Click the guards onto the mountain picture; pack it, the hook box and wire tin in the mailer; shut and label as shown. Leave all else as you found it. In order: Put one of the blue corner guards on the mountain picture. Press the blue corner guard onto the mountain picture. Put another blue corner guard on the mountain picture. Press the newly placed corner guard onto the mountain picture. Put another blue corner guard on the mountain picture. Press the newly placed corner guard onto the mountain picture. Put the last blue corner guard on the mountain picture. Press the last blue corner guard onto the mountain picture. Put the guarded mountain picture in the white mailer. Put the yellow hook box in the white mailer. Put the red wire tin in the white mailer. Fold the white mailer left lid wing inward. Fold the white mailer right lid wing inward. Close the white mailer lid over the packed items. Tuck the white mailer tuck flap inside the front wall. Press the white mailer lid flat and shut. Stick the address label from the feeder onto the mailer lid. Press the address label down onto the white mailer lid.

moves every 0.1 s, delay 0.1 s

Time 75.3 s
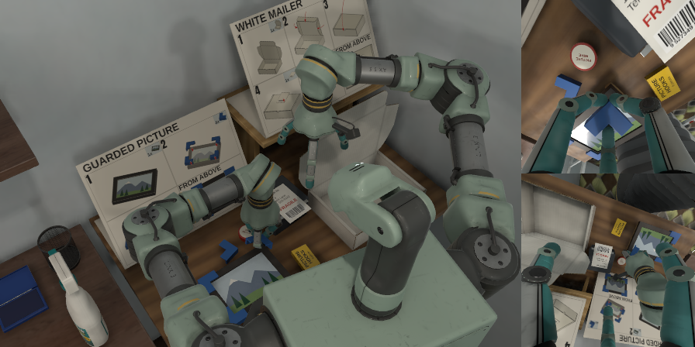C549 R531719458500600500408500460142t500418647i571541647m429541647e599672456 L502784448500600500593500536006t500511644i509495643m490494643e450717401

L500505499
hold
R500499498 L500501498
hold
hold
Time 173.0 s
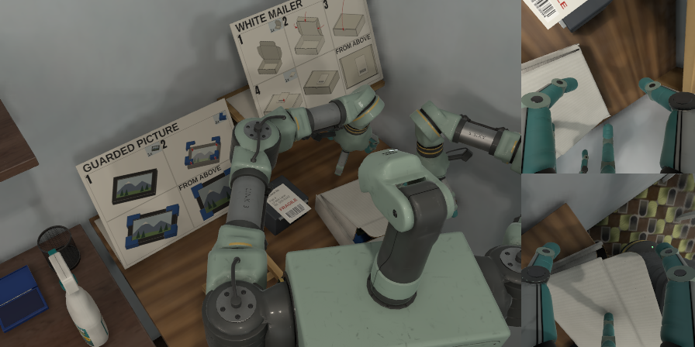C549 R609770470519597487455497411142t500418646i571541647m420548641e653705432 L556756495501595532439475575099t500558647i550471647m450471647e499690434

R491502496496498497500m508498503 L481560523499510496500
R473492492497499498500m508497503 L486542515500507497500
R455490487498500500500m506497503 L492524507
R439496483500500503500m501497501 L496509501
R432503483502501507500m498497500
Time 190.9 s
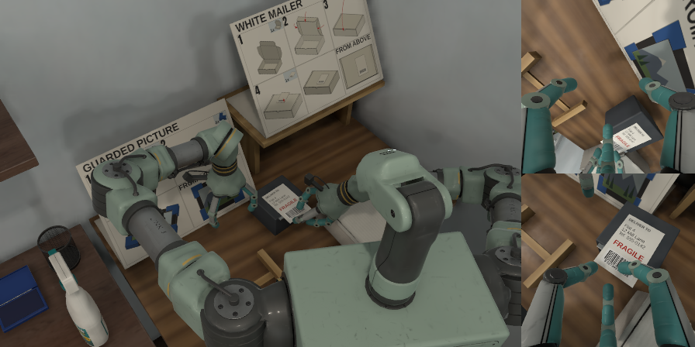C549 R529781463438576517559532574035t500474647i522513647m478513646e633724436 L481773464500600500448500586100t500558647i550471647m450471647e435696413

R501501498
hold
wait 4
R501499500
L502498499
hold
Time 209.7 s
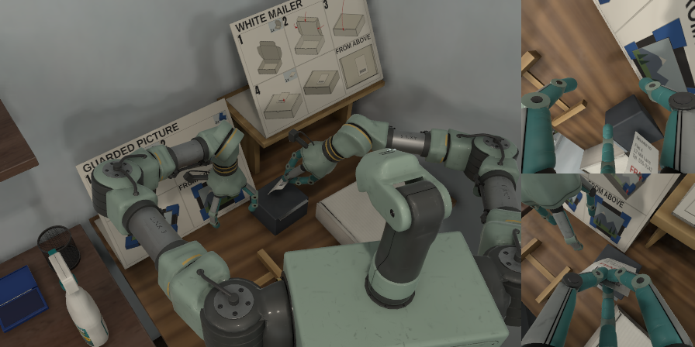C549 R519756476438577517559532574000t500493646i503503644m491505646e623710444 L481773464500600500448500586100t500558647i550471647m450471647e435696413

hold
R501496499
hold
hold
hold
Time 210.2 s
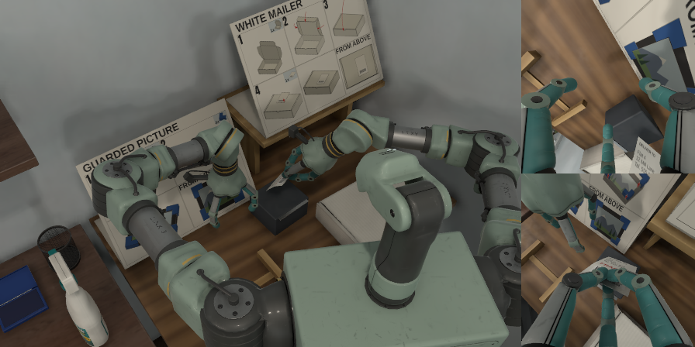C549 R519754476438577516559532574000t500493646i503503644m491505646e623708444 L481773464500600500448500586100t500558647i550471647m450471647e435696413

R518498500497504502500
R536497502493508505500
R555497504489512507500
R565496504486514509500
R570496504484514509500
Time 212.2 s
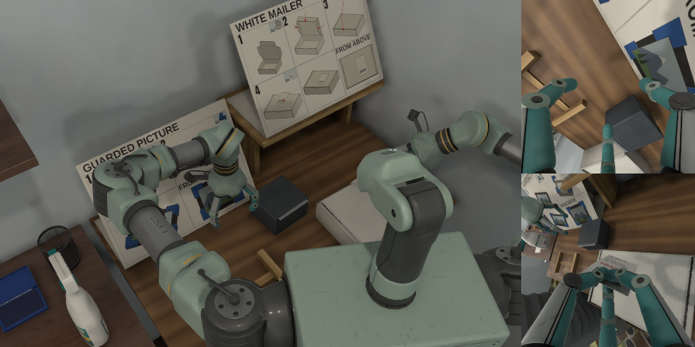C549 R581754482424564512565574518000t500493646i503503644m491505646e667712417 L482773464500600500448500586100t500558647i550471647m450471647e436696413

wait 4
R499498499
R498498499
hold
hold
hold
R498499498504495492500
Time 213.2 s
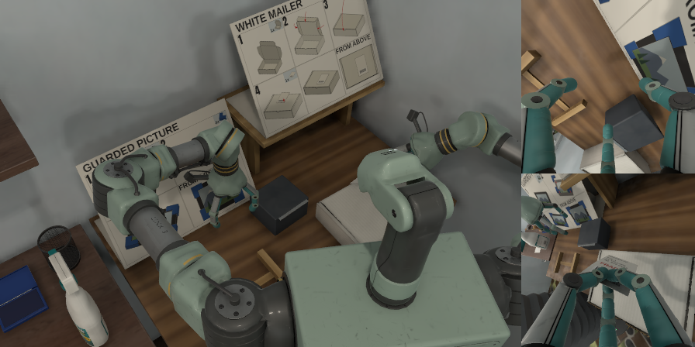C549 R580754482424564512565574518000t500493646i503503644m491505646e666712417 L482773464500600500448500586100t500558647i550471647m450471647e436696413

R496499498507491485500
R494498498509488481500
R494498499509489481500
R495498499508490484500
R496500499506492487500 L502499499500499500500
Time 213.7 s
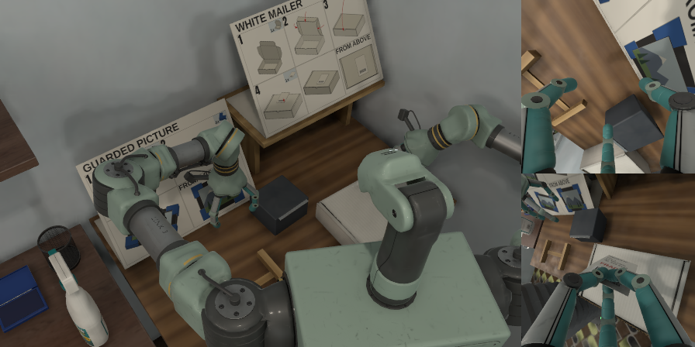C549 R579755482435575510574560530000t500493646i503503644m491505646e664708421 L482773464500600500448500586100t500558647i550471647m450471647e436696413

R497507498504495492500 L518499499500494500500
R498514498 L537500500500489500500
R499518498 L560502501500482500500
R500517499 L576503502500477500500
R501513499 L585504502500473500500
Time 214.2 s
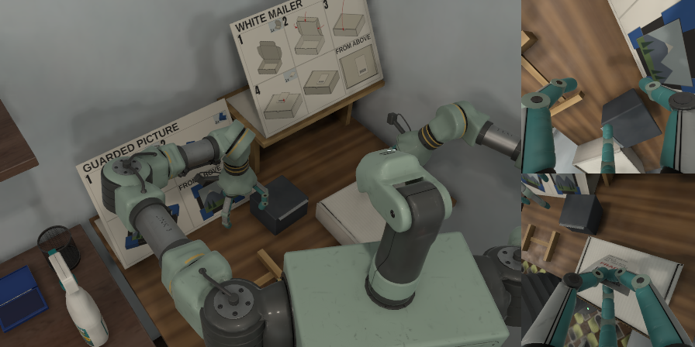C549 R578758481443582510578550539000t500493646i503503644m491505646e661707424 L490773464500600500440500580100t500558647i550471647m450471647e441698417

R502511497 L588503503501472500500
R504511493499500499500 L589504502501471500500
R506513488497500498500 L589504502501471500500
R508517484496500497500 L589503501500471500500
R510522481495500496500 L588503501500472499500
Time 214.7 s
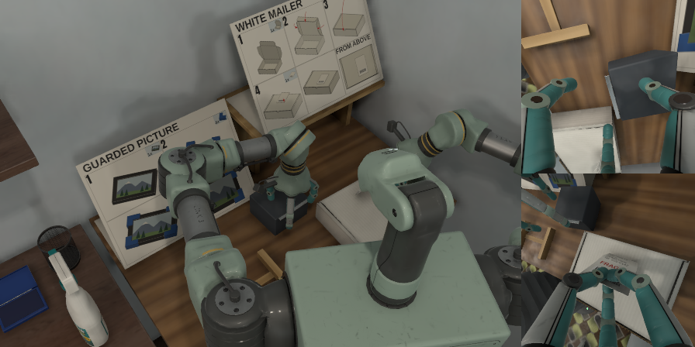C549 R580764480443582509578549538000t500493646i503503644m491505646e661709423 L524776467499600500415500553100t500558647i550471647m450471647e466704429

R511527481493500495500 L584503502501474499500
R510530482492500494500 L575504502501477499500
R508528485492500494500 L559509503501484500500
R505524489493500495500 L542515505
R502515493 L525518504
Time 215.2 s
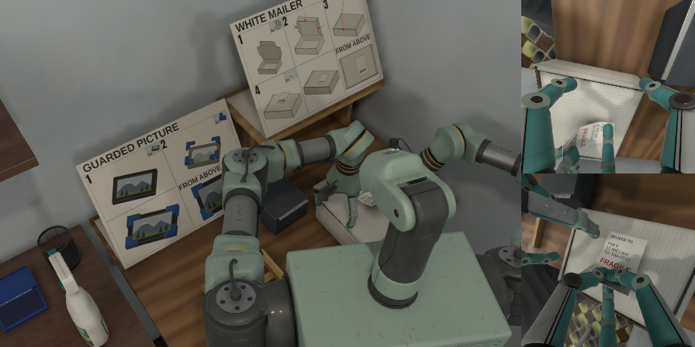C549 R584775474449586502581548534000t500493646i503503644m491505646e662712422 L556778468500600500402500522100t500558647i550471647m450471647e496708432

L513518503
R499501497499500499500 L505512501
R499499498 L501508499
hold
Rt500511493i489492492m513492491 L499505498
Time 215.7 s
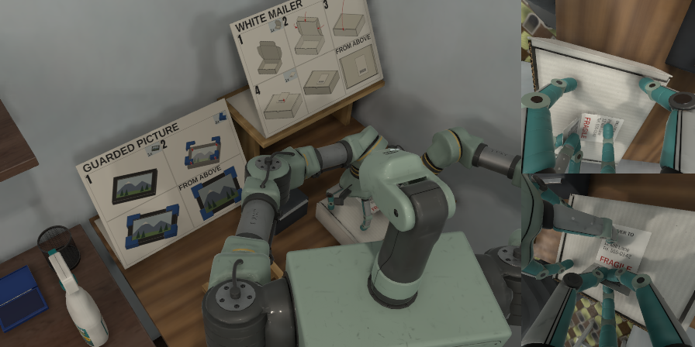C549 R585779472451587498582547532000t500493646i503503645m491506646e661713422 L563783470500600501402500519099t500558647i550471647m451472646e505712430

Rt500513493i487491491m515491490
Rt500510495i491493494m512493493 Lm498498501
hold
hold
Rt500510494
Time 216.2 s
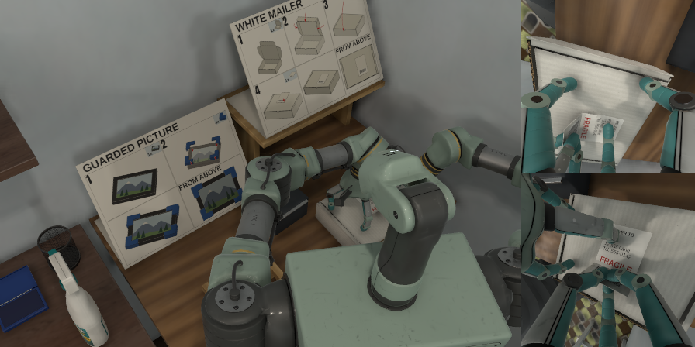C549 R585779472451587498582547532000t500493646i503503644m491505646e661713423 L563783470500600502402500519100t500559647i550471647m451472646e505712430

Lt500499500i500500499m497497501
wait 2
Rt500507496i493495495m509494494
R500499499t500498498i502500499m501499497 Lm496496500
R500499498t500488500i513506502m492504500
R501500497t500485501i517509503m489506501
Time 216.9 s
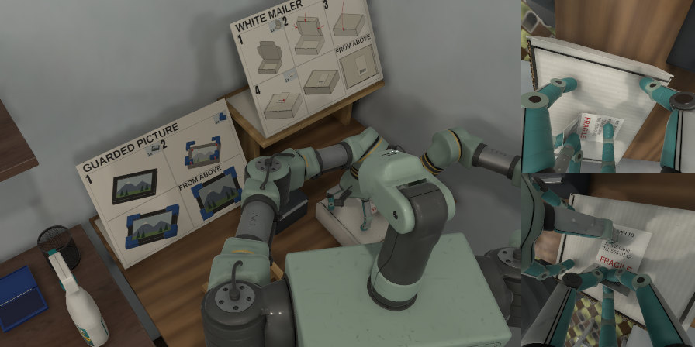C549 R585779472451587498582547532000t500492646i503503644m491505646e661713423 L563783470500600502402500518099t500559646i550471646m451472647e505712430

R501500496t500488501m488507502 Lt500499500
R502499495m491506501 Li500500501m495496501
R502499494m493505501
R503499494
R503499493m493503501 Lt500499501m495496501
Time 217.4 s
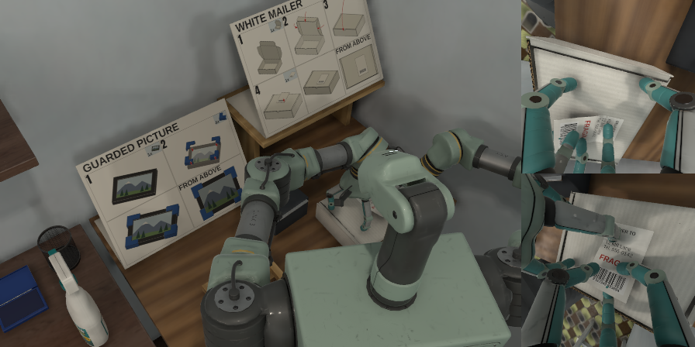C549 R585779471451587498582547532029t500477646i520512647m482512646e661713422 L563783470500600502402500518100t500558646i550471647m450471646e505712430

R504498492
R506496489m496501501
R506495488m502498500 Lt500499500m495497500
R508491485m504498499
R509487483m504498499
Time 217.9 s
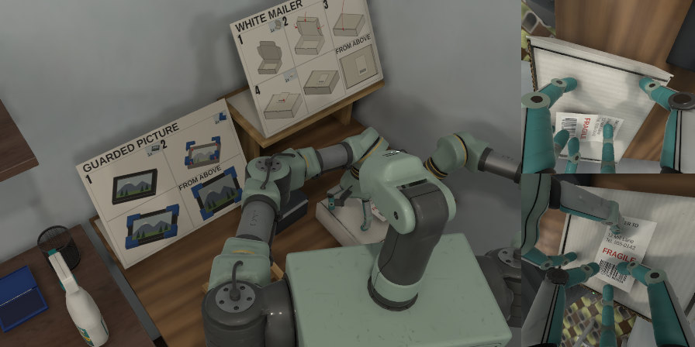C549 R587779468451587498583547532034t500477646i520512647m476514647e664712420 L563783470500600502402500519100t500558647i550471647m450471647e505712430

R510479482
R510474483m501499500
R508471486
R506473490
R502481494 Li500500499
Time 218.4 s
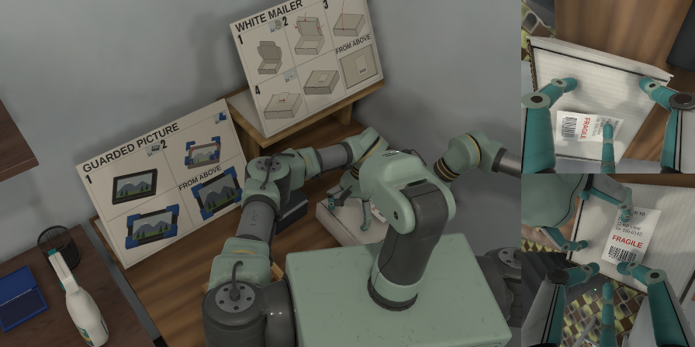C549 R591771462451587498583547532031t500477646i520512647m480512646e670708415 L563783470500600502402500519100t500558647i550471647m450471647e505712430

R501489497
hold
hold
hold
Li500500501
R498500501500499499500t500496500i503502499m496502500 L497502498m495497500
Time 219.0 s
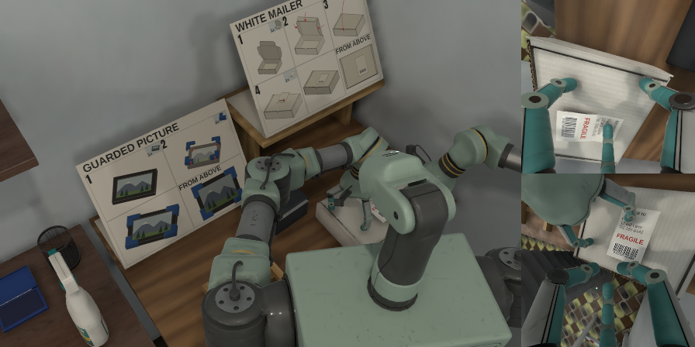C549 R592767460451587498582547532031t500477646i520512647m480511646e671706413 L563783470500600502402500519100t500558647i550471646m450471647e505712430

R492505510502496491500t500487500i511506499m489506500e484497520 L491490498
R485511522504491482500t500484500i514508500m486508500e466494539 L481477498m495498499
R477519535506486471500e441490560 L461469500m498499500
R472524542507482465500 L441470500t500501500m503502500
R473526540506482466500 L426479499m504502500
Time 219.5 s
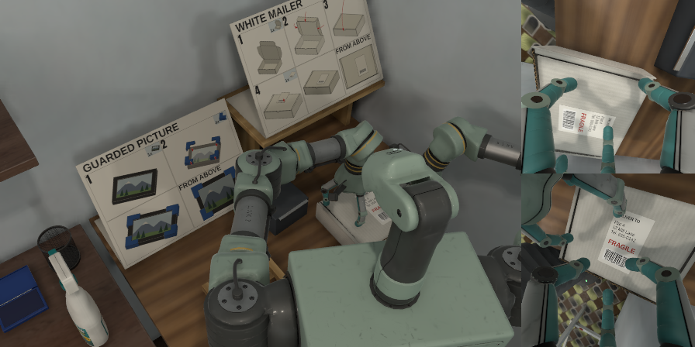C549 R589772468469595497586529542061t500461647i533519647m467519647e663705423 L557778470500600501402499519103t500557647i550471647m445468647e500709432

R478525532505485471500 L421486498m504502500
R488523520503491481500 L428491498
R495520509 L441494497
R500517503 L462496497
R501514500501499498500
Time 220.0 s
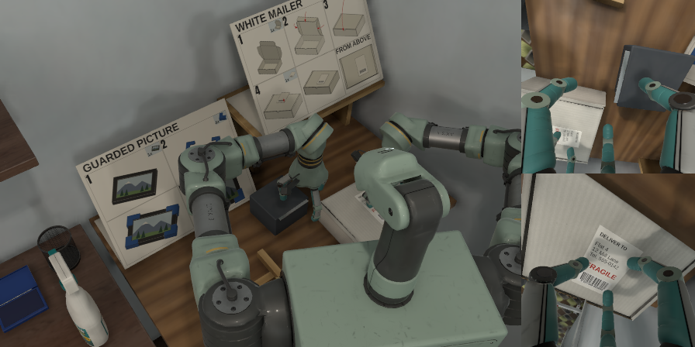C549 R583782478499600499583501556064t500460647i534520647m465520646e640703439 L529773470500600501402500519100t500558647i550471647m449471647e474705431

R500509499
R500506498
hold
Ri502501501
L499499500
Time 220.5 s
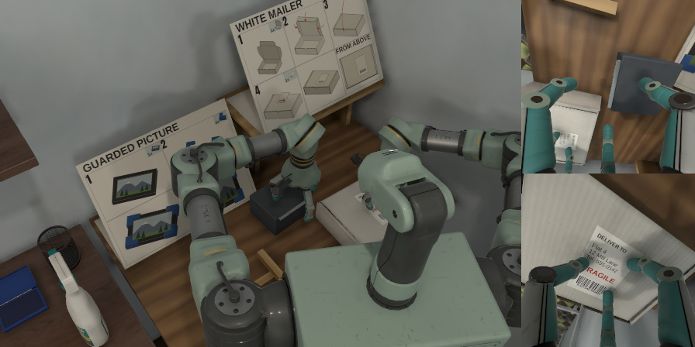C549 R583783479500600501582499557063t500460646i533519646m465520646e638704440 L526773470500600500402500519100t500558647i550471647m450471647e469704430

hold
Ri503501501
Ri503501502
hold
Rt500499501i504502502
hold
Ri505502502 L499500500
hold
hold
Rt500498500i506502502 L499499499
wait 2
Ri507503502
R500496498
R500480498
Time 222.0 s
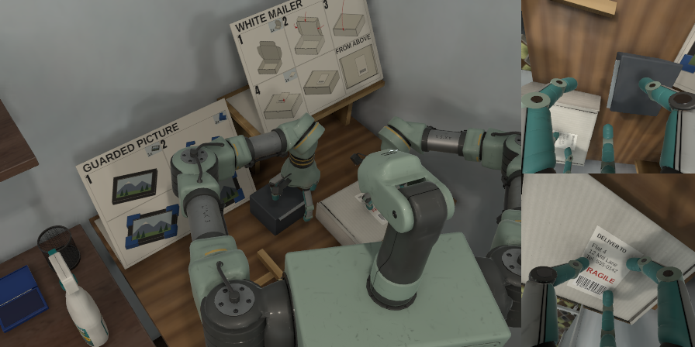C549 R583783479500600502583499556063t500460646i533519646m465520646e639704440 L526773470500600500402500519100t500558647i550471647m450471647e469704430

R504463498i507503502
R511447497t500501500i501500500
R521441495i496498499
R531442494
R536448494
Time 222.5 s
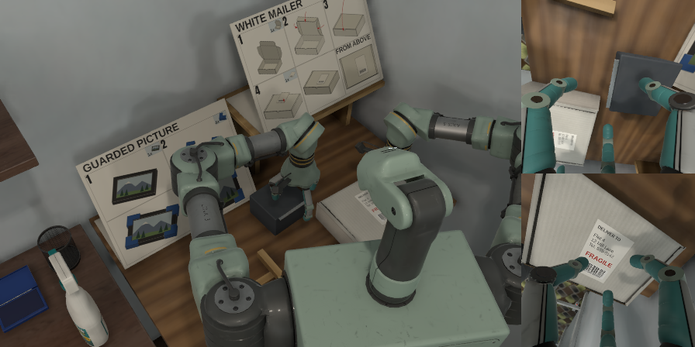C549 R586771479500600500582499557067t500460647i538521648m465520646e643696439 L526773471500600500402500519100t500558647i550471647m450471647e469704429

R536455495
R529466496
hold
R507489498
hold
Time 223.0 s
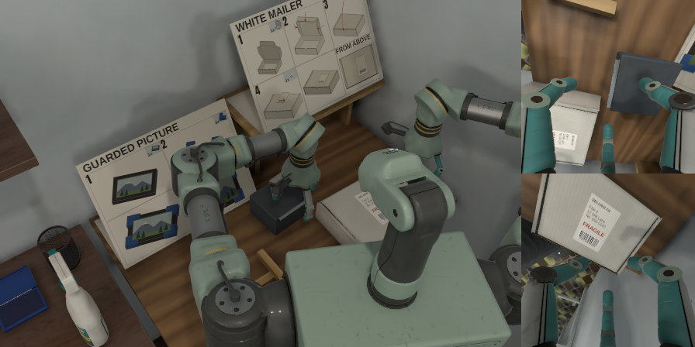C549 R598755477500600500583500557065t500460647i535520647m465520646e653686433 L526773470500600500402499519100t500558647i550471647m450471647e469704429

hold
hold
hold
hold
hold
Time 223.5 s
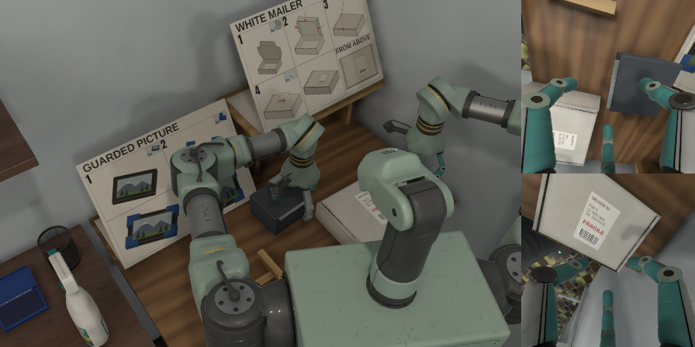C549 R599754477500600500583500556065t500460647i535520647m465520646e653685433 L526773470500600500402500519100t500558647i550471647m450471647e469704429

R499499499
hold
hold
hold
hold
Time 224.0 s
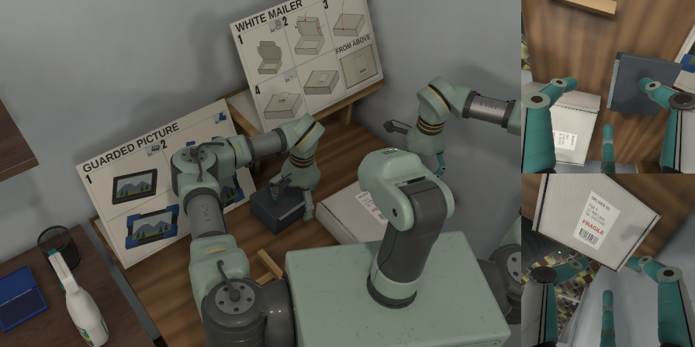C549 R599754477500600500583500556065t500460647i535520647m465520646e653685433 L526773470500600500402500519100t500558647i550471647m450471647e469704429

done
